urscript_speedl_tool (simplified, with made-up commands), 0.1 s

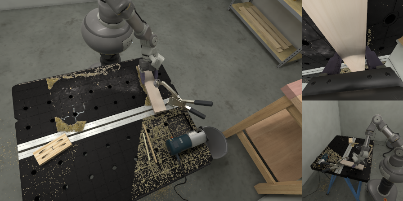R 115 786 553, 15 89 -44, 95 0 31, 64. Camera 823, 14 87 47, 99 -16 0

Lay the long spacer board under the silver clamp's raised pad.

speedl(in_tool([-0.045, 0.000, 0.047, 0.00, 0.00, 0.00]), a=5)
rq_move(108)
